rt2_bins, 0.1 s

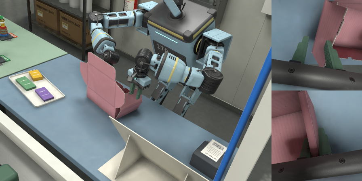R 560 -112 21, 45 1 -89, 1 -100 0, 9. L 538 163 151, 0 -10 -100, 2 -100 10, 33. Base. Camera 1375 912 933, -62 -55 -56, -72 68 12

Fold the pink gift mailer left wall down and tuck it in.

0 128 128 128 128 128 128 238 128 120 126 133 129 128 88 128 128 128
